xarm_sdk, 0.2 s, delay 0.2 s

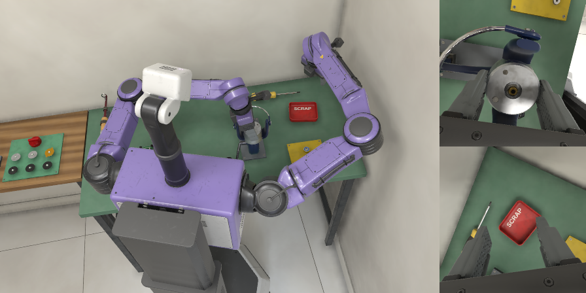R 605 -340 222, 35 -6 -93, -57 -81 -16, 60. L 390 -142 157, 7 -23 -97, -96 -29 0, 63. Base. Camera -450 -303 1281, 55 19 -82, 19 -98 -9
right.set_servo_cartesian([604.9, -340.2, 222.3, -170.2, -18.7, -38.3])
right.set_gripper_position(543)
left.set_servo_cartesian([389.9, -142.5, 157.2, 180.0, -14.0, -73.4])
left.set_gripper_position(571)
base.move(0.0, 0.0, 0.0)

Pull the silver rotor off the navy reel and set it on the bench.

right.set_servo_cartesian([604.3, -340.1, 223.1, -170.2, -18.7, -38.3])
left.set_servo_cartesian([390.1, -142.6, 172.8, 180.0, -14.1, -73.5])
left.set_gripper_position(480)
base.move(-0.1, 0.0, 0.0)
